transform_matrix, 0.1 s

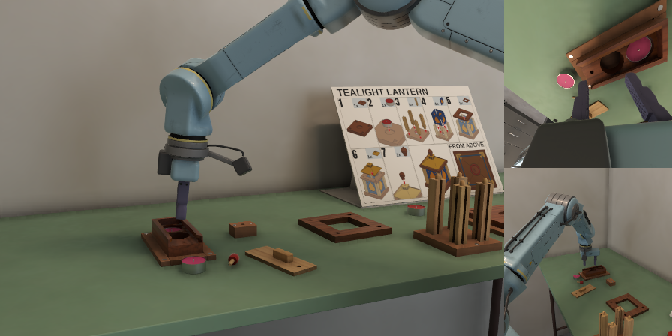R 678 267 80, 7 9 -99, 79 -62 0, 50. Base. Camera 4 786 304, 69 -70 -18, -71 -70 0
matrix: 0.613 0.787 0.066 0.678 0.782 -0.616 0.088 0.267 0.110 -0.002 -0.994 0.080; gripper: 0.050
base: 0.000 0.000 0.000

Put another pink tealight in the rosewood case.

matrix: 0.616 0.787 0.020 0.632 0.787 -0.617 0.029 0.288 0.035 -0.002 -0.999 0.073
